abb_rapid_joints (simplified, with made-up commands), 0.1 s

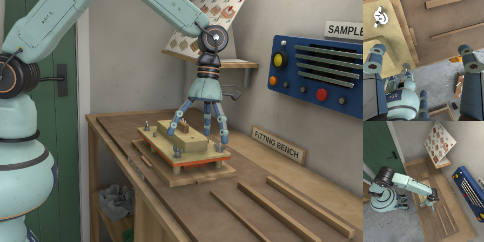R joints 27 27 92 -12 59 112, 427 -279 169, -15 -18 -97, -65 -72 24, 142, tips 0 -87 145, 71 41 147, -71 41 147. Torso joints 291. Base. Camera -25 -1071 475, 43 86 -29, 90 -43 6
MoveAbsJ [26.6,26.9,92.2,-11.9,58.8,112.0], v10, fine, tool0;
g_MoveTo 142.1;
Set_thumb [0.0,-86.7,145.0];
Set_index [71.4,40.8,146.7];
Set_middle [-71.3,41.3,146.5];
Set_torso [291.4];
Set_base [0.0,0.0,0.0];

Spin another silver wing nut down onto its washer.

MoveAbsJ [28.3,22.3,100.9,-9.6,58.0,126.2], v400, fine, tool0;
Set_thumb [0.0,-82.1,147.0];
Set_index [71.3,40.7,146.8];
Set_middle [-70.5,40.5,146.6];
Set_base [0.0,-0.3,0.0];
